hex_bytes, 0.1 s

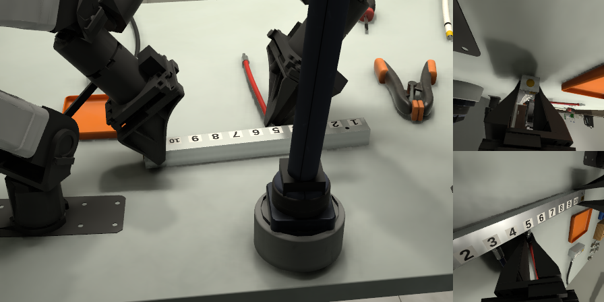R 60 557 863, -56 82 -9, -81 -57 -15, 10. L -97 561 801, 61 78 11, -17 -1 99, 30. Camera 578, 0 58 82, 100 1 0

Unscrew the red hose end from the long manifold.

8007FD8007BF8027FFFF2800800800800800800BC2
